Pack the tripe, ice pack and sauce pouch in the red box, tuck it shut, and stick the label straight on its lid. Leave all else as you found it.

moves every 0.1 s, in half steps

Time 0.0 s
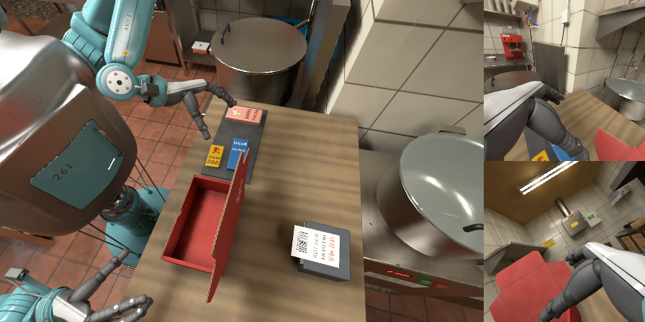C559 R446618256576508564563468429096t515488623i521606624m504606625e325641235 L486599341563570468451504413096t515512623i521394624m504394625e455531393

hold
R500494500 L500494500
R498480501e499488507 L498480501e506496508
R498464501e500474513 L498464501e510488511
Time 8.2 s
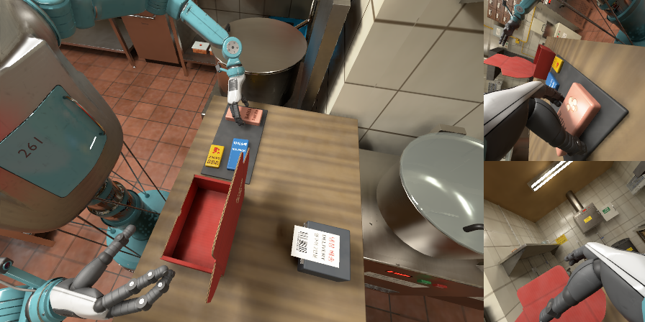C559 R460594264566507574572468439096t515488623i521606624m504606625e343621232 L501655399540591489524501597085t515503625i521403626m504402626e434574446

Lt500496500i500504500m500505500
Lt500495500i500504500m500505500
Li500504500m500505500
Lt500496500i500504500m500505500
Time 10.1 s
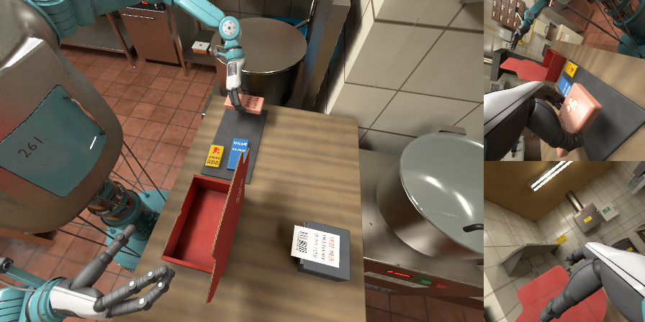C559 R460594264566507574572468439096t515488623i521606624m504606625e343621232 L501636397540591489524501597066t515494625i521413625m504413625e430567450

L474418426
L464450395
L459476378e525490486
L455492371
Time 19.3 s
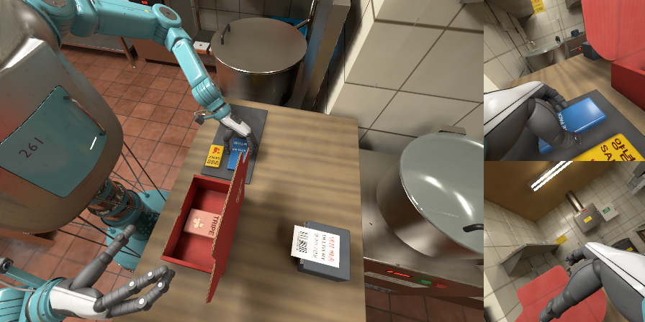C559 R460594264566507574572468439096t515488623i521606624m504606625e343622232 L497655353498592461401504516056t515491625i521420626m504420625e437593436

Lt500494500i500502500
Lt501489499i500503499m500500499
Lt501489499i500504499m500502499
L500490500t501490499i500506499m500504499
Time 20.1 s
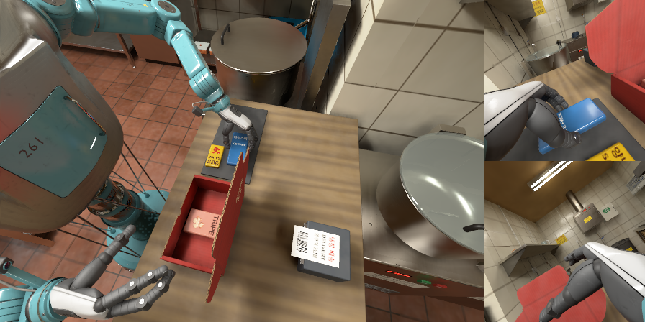C559 R460594264566507574572468439096t515488623i521606624m504606625e343622232 L497644353498592461401505516054t515489624i521421626m504420626e437589438

L464396466501502502500
L442422437501504502500
L425460411500504500500e532518456
L428490392500504500500e541538428
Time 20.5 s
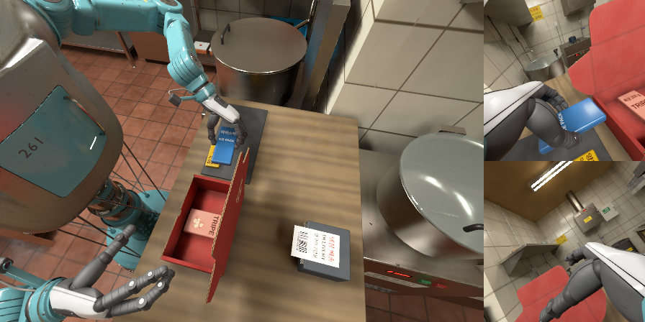C559 R460594264566507574572468439096t515488623i521606624m504606625e343622232 L486628341497592461402504517054t515489624i521421626m504421626e442587434

L442500381500504500500e547548403
L457502374500506500500e547548388
L468504374500506500500e541540379
L474504378t500490500i500506499e530530380
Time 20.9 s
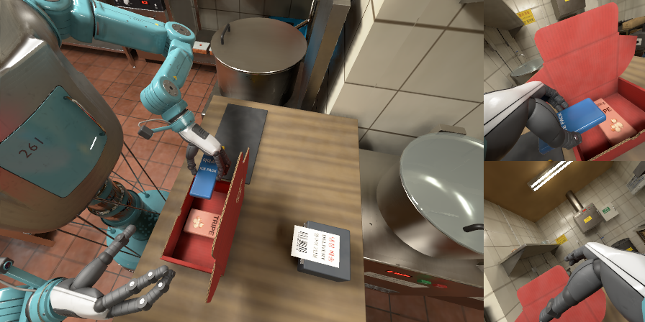C559 R460594264566508574572468439096t515488623i521606624m504606625e343622232 L476628315496592462402504521054t515489624i521421626m504421626e451597412

L478504387498504501500e520520387
L483504406e511512409
L487502435500502500500
L493500461499502498500
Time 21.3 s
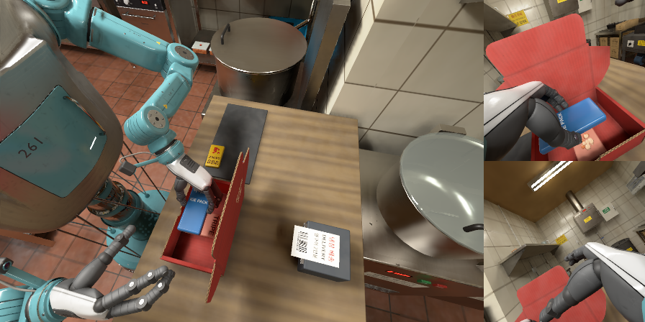C559 R460594264566507574572468439096t515488623i521606624m504606625e343622232 L472629295494592462403504523054t515490625i521421625m504421626e454600392

hold
L499500498
hold
hold
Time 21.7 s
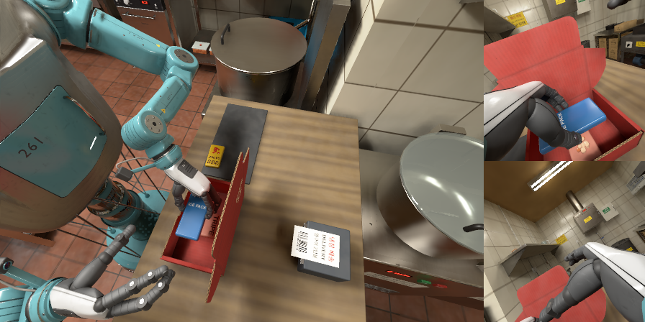C559 R460594264566507574572468439096t515488623i521606624m504606625e343622232 L471629293495592461403504523054t515490625i521421625m504421626e454600390

L509522500500498500500
L517548499
L515568500500498500500
L509576500e482524504
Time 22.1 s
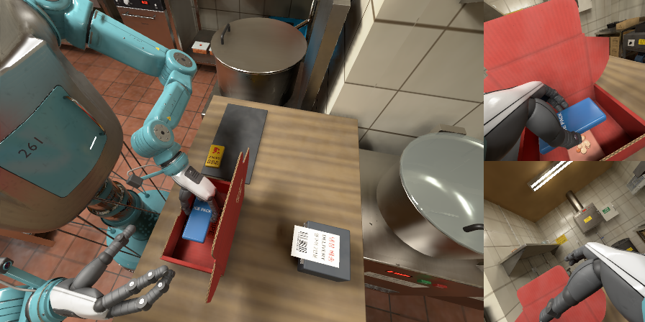C559 R460594264566508574572468439096t515488623i521606624m504606625e343622232 L474638293495592462403504522054t515490625i521421625m504421626e451603390

L503566501e486520502
L500548500e487516501
L500534500e489514501
L500526500e493510499
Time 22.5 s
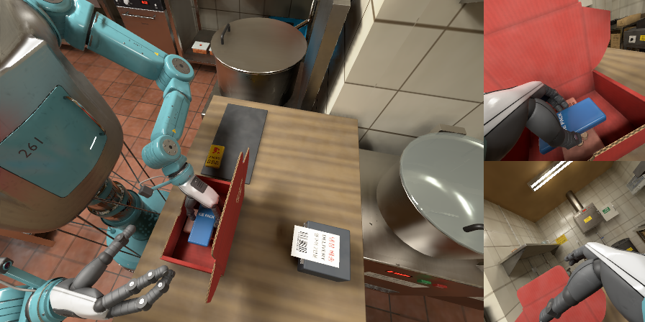C559 R460594264566507574572468439096t515488623i521606624m504606625e343622232 L474650293495592461403504522054t515490625i521421625m504421626e449607391

L498516501
L498504501
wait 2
Lt500492499i500504499m500503499
Lt500497500i500502500m500501500
Lt500501500i500499500m500499500
L500502500t500502500i500499500m500499500
Lt500502500i500498500m500498500
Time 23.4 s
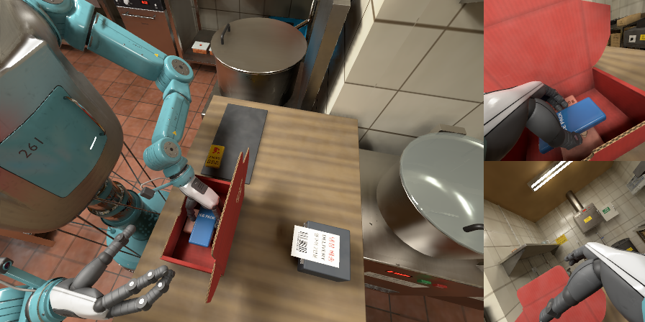C559 R460594264566507574572468439096t515488623i521606624m504606625e343622232 L474651293495592461403504522057t515491625i521419625m504419625e448608391

Lt500503500i500498500m500497500
Lt500505500i500493500m500492500
Lm500490500
Lt500502500m500490500
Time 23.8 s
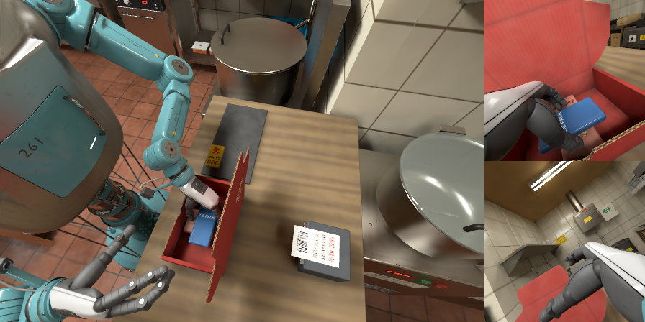C559 R460594264566507574572468439096t515488623i521606624m504606625e343622232 L474651293495592461403504522068t515495625i521413625m504412625e448608391

hold
L500496500
L500478500
L498454501m500502500
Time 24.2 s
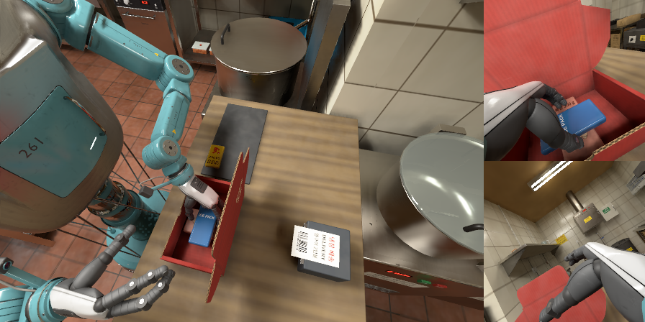C559 R460594264566507574572468439096t515488623i521606624m504606625e343622232 L474648293495592461403504522071t515495625i521412625m504408625e449607391

L494426507m500503500
L492408521m500504500e525464515
L496422562502498499500e519462555
L503450605e503468596
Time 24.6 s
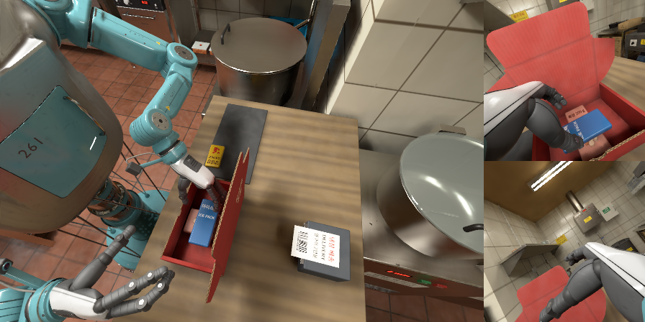C559 R460594264566507574572468439096t515488623i521606624m504606625e343622232 L473632302496592462402505521069t515495625i521412625m504411625e452601396

L506478632503498501500e483472625
L509496637503498501500e465468633
L509510637503498501500e450462634
L508520635503498501500e438456628
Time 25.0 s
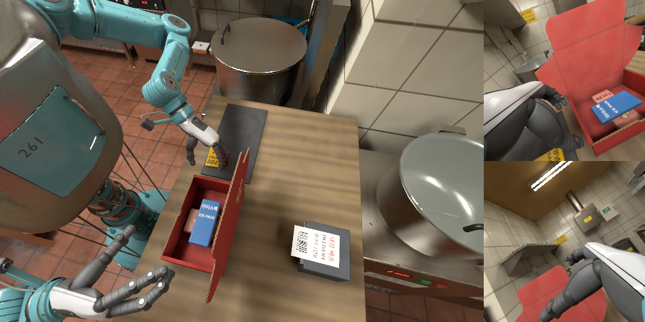C559 R460594264566507575572468439096t515488623i521606624m504606625e343622232 L475632331497593463402504520069t515495625i521412625m504412625e446594424

L507532620502498499500e436458605
L507540600502498499500e442464578
L504538571e457474551
L503528545
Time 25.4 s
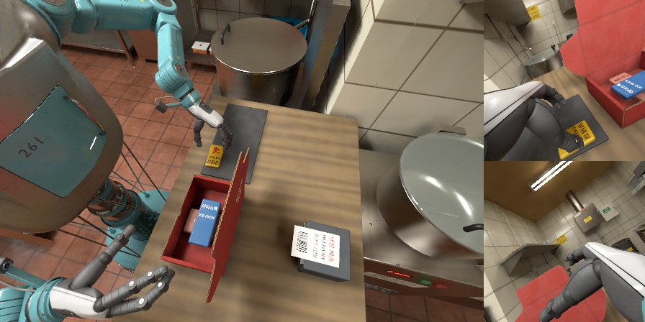C559 R460594264566507574572468439096t515488623i521606624m504606625e343622231 L476639350498593464402505519069t515495625i521412625m504412625e434587442

L501516522
hold
hold
hold
L500518500
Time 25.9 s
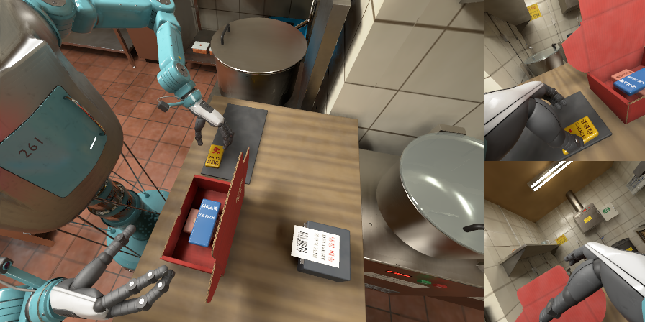C559 R460594264566507574572468439096t515488623i521606624m504606625e343622232 L477640352497593464402504519069t515495625i521412625m504412625e432586443

L500534500
L500546500
L500548500
L500542500
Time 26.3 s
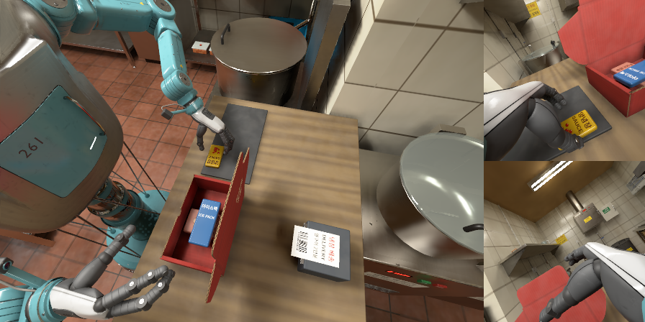C559 R460594264566507574572468439096t515488623i521606624m504606625e343622232 L477649352497593464402504519069t515495625i521412625m504412625e432590442

L500534500
L500526500
L500520500
L500510500
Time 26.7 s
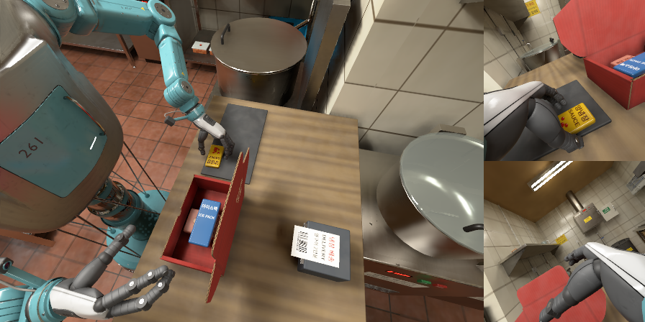C559 R460594264566507574572468439096t515488623i521606624m504606625e343622232 L477655352497593464402504519069t515495625i521412625m504412625e431593441

hold
hold
Lt500498500i500503500m500503500
Lt500496500i500505500m500505500
Lt500496500i500505500m500505500
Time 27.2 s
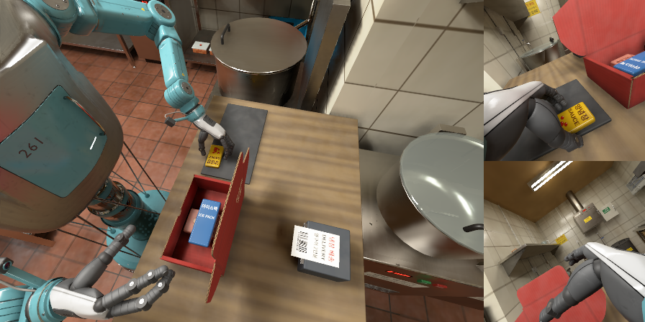C559 R460594264566507574572468439096t515488623i521606624m504606625e343622232 L477655352497593464402504519063t515493625i521415625m504415625e431593441

Lt500496500i500505500m500505500
Lt500496500i500505500m500505500
Lt500496500i500505500m500505500
Lt500496500i500505500m500505500
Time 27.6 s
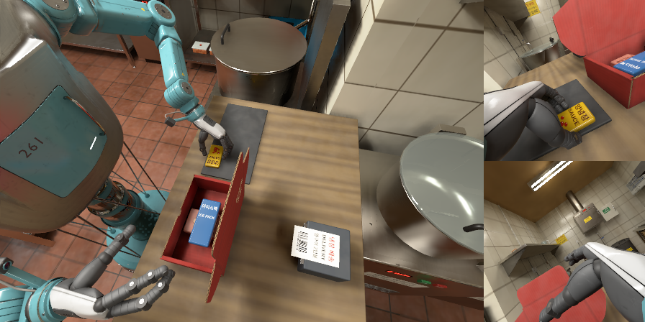C559 R460594264566507574572468439096t515488623i521606624m504606625e343622232 L477655352497593464402504519053t515489625i521421625m504421625e431593441

Lt500496500i500505500m500505500
Lt500496500i500505500m500505500
Lt500496500i500505500m500505500
Lt500499500i500501500m500501500
Lt500494499i500502499
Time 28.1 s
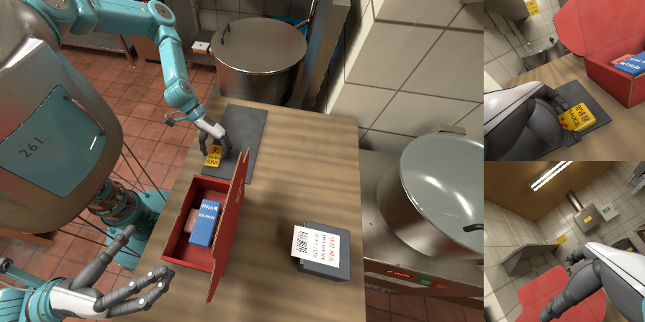C559 R460594264566507574572468439096t515488623i521606624m504606625e343622232 L477655352497593464402504519047t515487625i521425626m504425626e431593441

L500498500t500492499i500502499m500501499
L500484500t500491499i500504499m500503499
L500464500t500493500i500505500m500504499
L500436500m500505499
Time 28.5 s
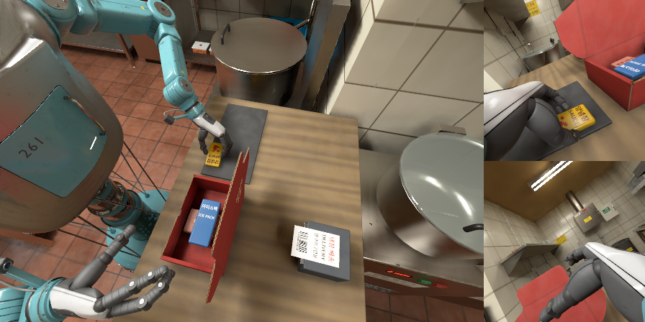C559 R460594264566507574572468439096t515488623i521606624m504606625e343622232 L477652352497593464402504518044t515484624i521428625m504424626e431591442

L500414496m500506499
L499404474t500494499i499500500e528470494
L499410445500502500500e547488467
L496444411e561522432
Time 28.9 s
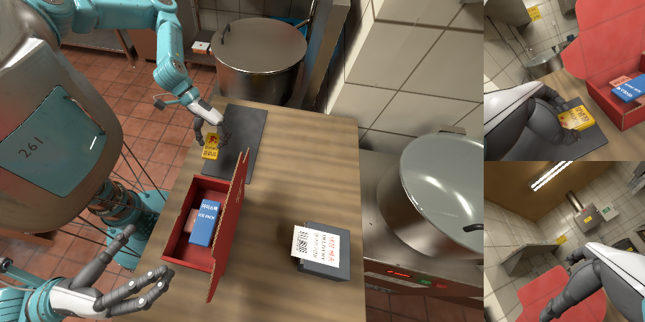C559 R460594264566507574572468439096t515488623i521606624m504606625e343622232 L476633346498593464402505519043t515484624i521429625m504424626e436586440

L496480387500502500500e566546401
L496500378500504500500
L496502378
L495504381500502500500
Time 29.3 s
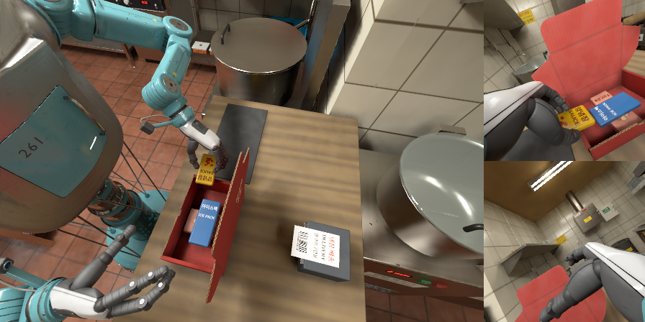C559 R460594264566508574572468439096t515488623i521606624m504606625e343622232 L475631322497593464402504521043t515484624i520429625m504424626e449596417

L494504384500502500500e532522384
L496504392500504500500e523512394
L495502405e514508407
L496504431e506506433
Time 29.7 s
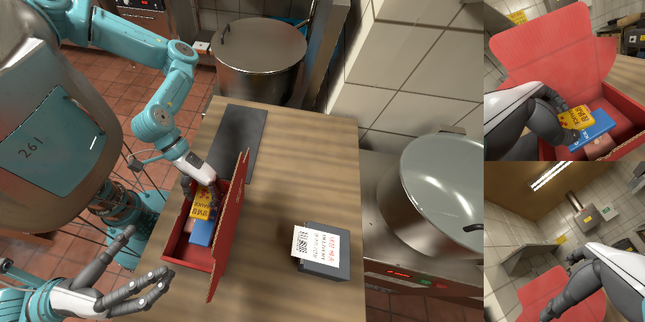C559 R460594264566507574572468439096t515488623i521606624m504606625e343622232 L474632299495594465403504523043t515484624i520429625m504424626e454600394

L499502456
L499500478
hold
L500500500
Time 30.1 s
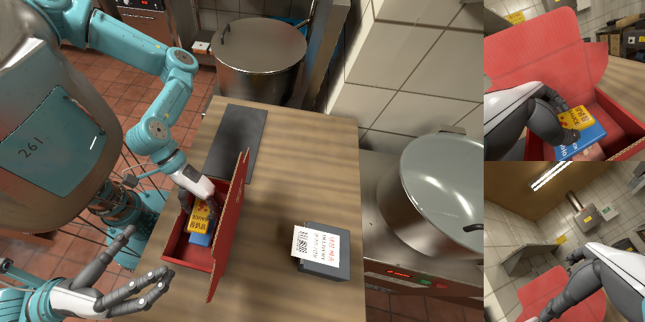C559 R460594264566507574572468439096t515488623i521606624m504606625e343622232 L474632293496593465403504523043t515484624i520429625m504424626e454600388

hold
hold
L500518500500504500500t498494499i501500500
L500536500500506500500
L500546500
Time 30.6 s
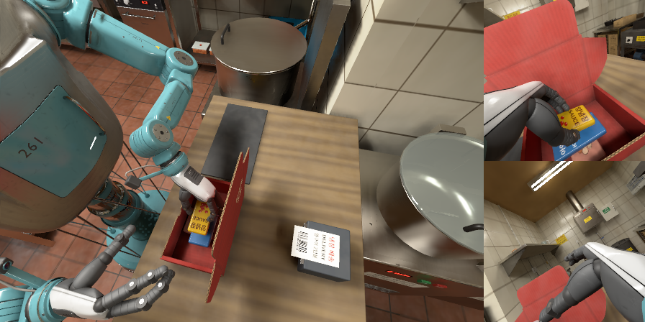C559 R460594264566507574572468439096t515488623i521606624m504606625e343622232 L474636293495593465403504525043t515484624i521429625m504424626e453601389

L500546500
L498540501
L500530500
L500522500
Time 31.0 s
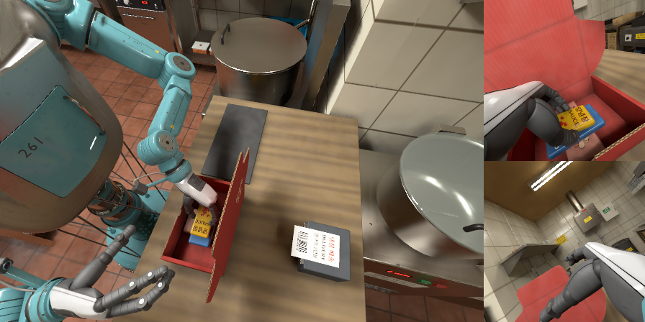C559 R460594264566507574572468439096t515488623i521606624m504606625e343622232 L474644293495593465403504525043t514484624i521429625m504424626e450605390

L500516500
L500510500t501494500m501507498
hold
hold
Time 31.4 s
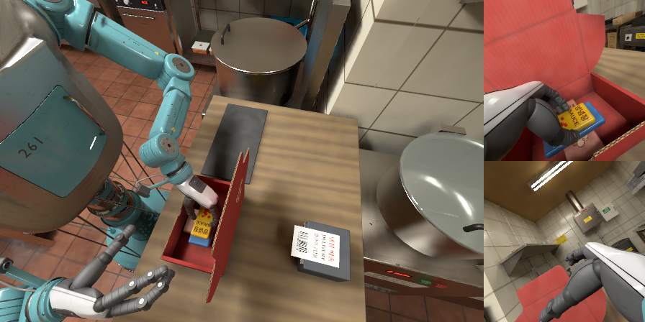C559 R460594264566507574572468439096t515488623i521606624m504606625e343622232 L474646293495593465403504525043t515485624i521429625m504424626e450606390

R511490508491490504500t500505501i500495501m500494500 Lt500497500m500503499
R519478518477482508500t500511501i500489501m500489500 Lt499500500m499500500
R525470526463474511500i500488501m500488500 Lt499501499i500499500m500499500
R523468531454468510500t500512500i500488500m500488500 Lt499501499i500498500m500498500
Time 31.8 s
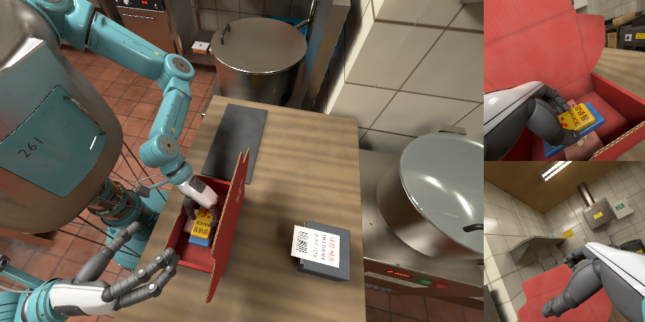C559 R463591268557522579580464453084t515497624i521595626m504597625e352614219 L474646293495593465403504525045t514486624i521429625m504423626e450606390

R518476529447466505500t500512500i500489500m500488500 Lt500502500i500496500m500497500
R512486525446466497500t500513500i500489500m500488500 L500498500t500503500i500496500m500497500
R503492521447464490500t500513500i500489500m500488500 L498482501i500490501m500496500e510488502
R500498515450464483500t500502500i500500499m500499500e542398458 L499458503499502498500t501501500i500489500e517478503
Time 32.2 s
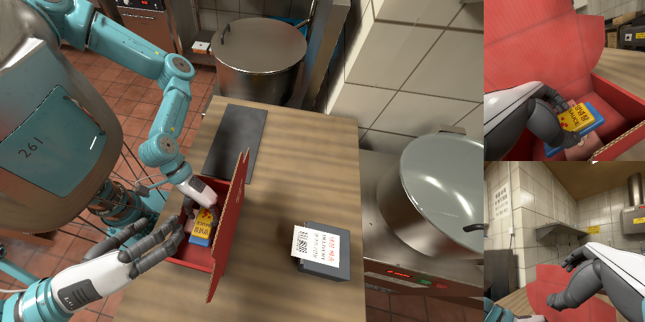C559 R465588274537553576587452491056t515511624i521582626m504583625e367588200 L474645293495593465403504525051t514488624i522424625m504419626e450605390

R498502510453464480500t500511499i500494499m500497499e533436480 L497434508500510496500i500493500m500499499
R497506508454464477500t499500500i500498500m500498500 L495420513502522490500i500498500
R495508509457462474500t500503500i500495500m500495500 L500428520502536481500
R494510507459460473500t500501500i500497500m500496500 L507448525502548475500
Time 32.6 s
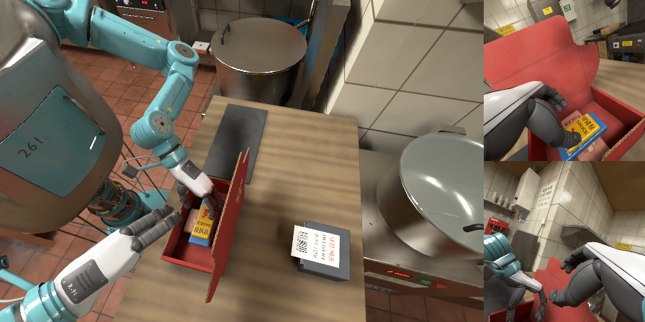C559 R464590275529571564576442531048t515516624i521578625m504579625e373581198 L473630295497594466409512540055t515489624i522418625m504419625e455597395

R495512504460458470500t501507500i500496500m500498500 L511462528501554473500
R497514499460456470500t502522496i500487498m500494499 L512470530501556473500
R497516495461456469500t500501500i500499500m500499500 L514474529503556472500
R500516491463456469500m500499500 L513474527503556472500e509436553
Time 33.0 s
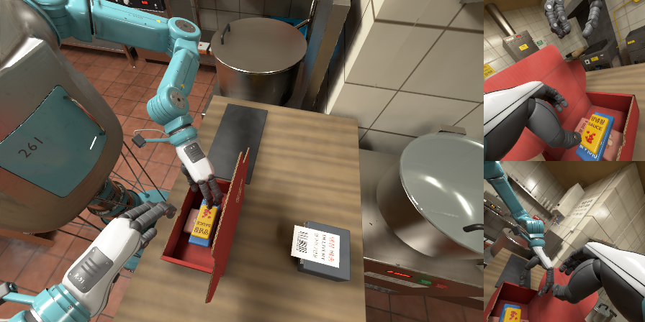C559 R463593274527582550548443567027t516529623i521569624m504574625e379585200 L476623301503594467436527572055t515489624i522418625m504419625e457588408

R501520488466456470500 L511474528503556472500
R503520483469456471500 L512474530502556475500
R505518482472458473500 L513478527502552477500
R507514481476462476500 L511480524501544478500
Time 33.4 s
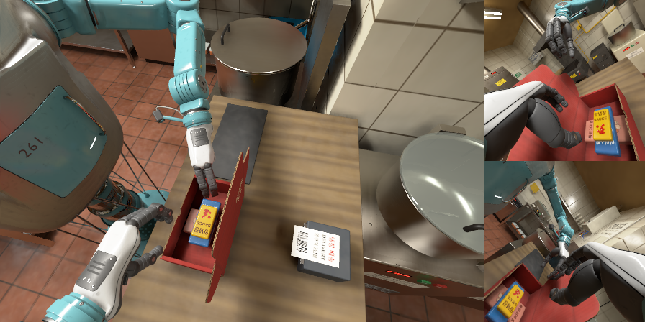C559 R464598271531586540511455589041t515519624i521575625m504575625e387587204 L479618307508594467475534591055t515489624i522418625m504419625e459572416

R508514479476464478500 L510480522501540479500
R511514477479464479500 L512482521502538481500e498482510
R513514476482464480500 L511482519502540481500e493522510
R520514471481460482500 L507482521501544479500e493532508
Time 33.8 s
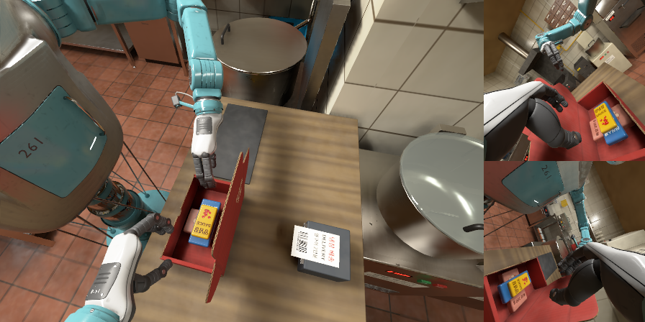C559 R466601266535587536480470593041t515519624i521575625m504575625e394587207 L481614312512593465507535594055t515489624i522418625m504419625e458567419

R528512460477454480500 L509476524500550476500
R544512457478456482500 L511476528501556473500
R570514461485470487500 L514476529503558472500
R581512471491486495500 L520476528502556471500
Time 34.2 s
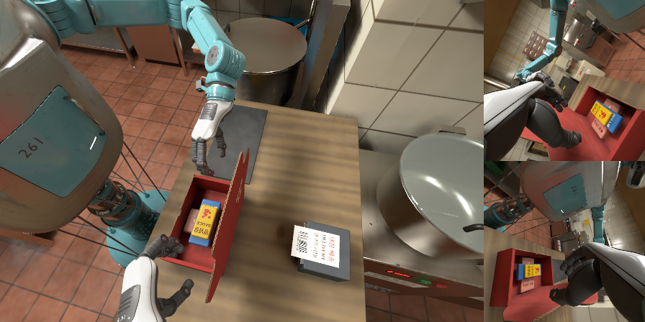C559 R475603257535587535451486586041t515519624i521575625m504575625e408583214 L484609317514591460548529583055t515489624i522418625m504419625e458572418

R567510482 L527478525502556471500
R541506489497500499500 L541480521503554472500
R519504493 L561486511502546477500e527480435
L568494504503534483500
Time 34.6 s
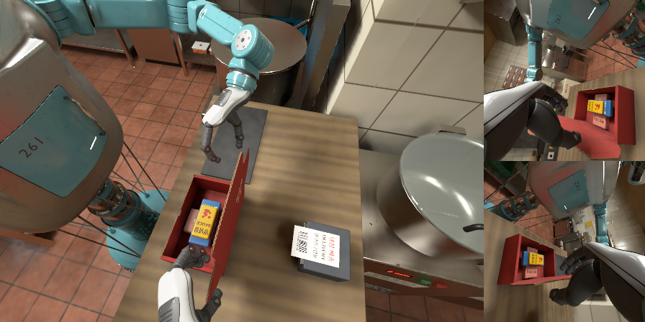C559 R485605255535587534449488585041t515519624i521575625m504575625e417579220 L493605322515588455580516558055t515489624i522418625m504419625e462570408

L557500495502518490500
L537504494
L518504496
hold
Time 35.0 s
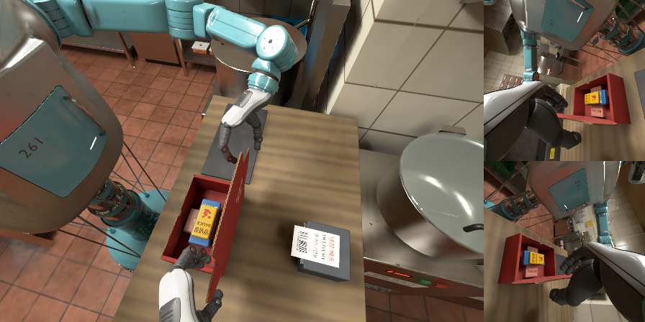C559 R485605254535587533449488585041t515519624i521575625m504575625e416579220 L501605321515587454585513552055t515489624i522418625m504419625e465569399

hold
hold
R500522500e494504496 L500522500t500495500i500505500m500504500
R498542501500502500500 L500542500t500494500m500505500
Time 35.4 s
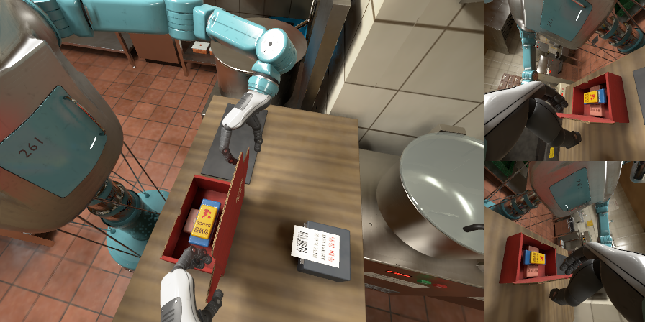C559 R485608254535588533449488585041t515519624i521575625m504575625e416579220 L501608321516587454585512552051t515487624i521420625m504420625e464569399

R496550502500508500500 L497552499500494500500i500505500
R497546504500514500500 L497546499500486500500t500498500i500501500m501500500
R495530504500526500500 L493530499500474500500t500495500i499503500m500501500
R494510507500538500500 L492512497500462500500t500501500i499500500m500500501e487500552
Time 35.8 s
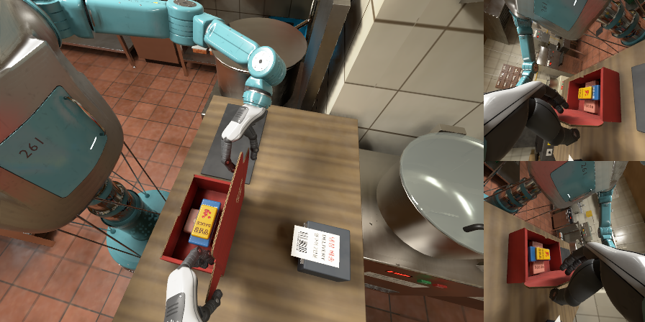C559 R485616255540588528462488592041t515519624i521575625m504575625e411585217 L501616320522588457576512563043t515482624i521424625m504423625e463575403

R491500509500542500500 L489500496500456500500t500497500i500503500m500502500
R489500510502544499500 L487498495500456500500t500495500i500504500m500503500
R491500509502544499500 L487498495500458500500m500503499
R492500511500544500500 L487500495500458500500t501494499i500504499m500503499
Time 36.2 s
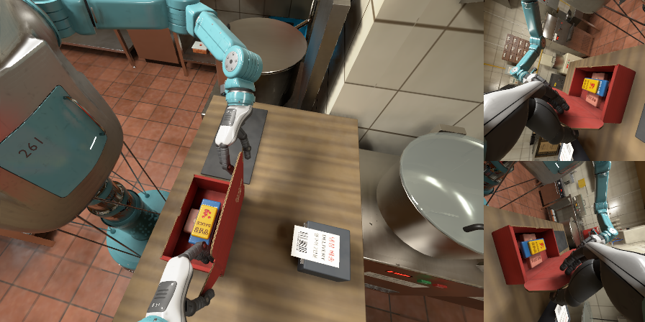C559 R483616256546588514493488599042t514518624i521575625m505575625e400589211 L499616320534588467553511584038t514479624i521428625m505424625e460572413

R493500512500544500500 L486500493500456500500i500502500m500504500
R491500513500544500500m499500501 L485500492498456501500t501498500
R492500515502544499500 L484500490498456501500t501500500i500499500m500502500
R492500517502542499500t502501501m499501501 L486500489500456500500i500499500
